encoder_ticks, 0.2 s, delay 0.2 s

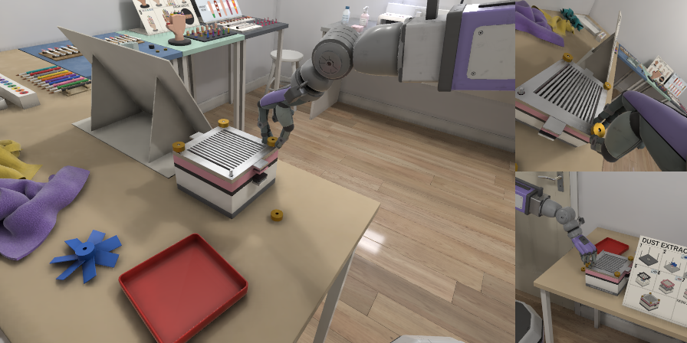R joints 0 77 31 -12 -42 20, 657 -14 879, -1 -1 -100, 97 -24 -1, 17, tips 15 31 122, 24 62 123, 6 63 122, -8 28 65, -17 31 57. Torso joints 695. Base. Camera 391 517 1216, 40 -71 -58, -85 -52 5
2050,2926,31,1906,1566,2276,17,15,31,122,24,62,123,6,63,122,-8,28,65,-17,31,57,695,0,0,2048

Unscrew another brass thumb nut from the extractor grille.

2153,2935,60,2379,1452,1442,2,16,50,115,22,52,120,5,53,118,-9,28,63,-16,31,58,695,0,0,2048
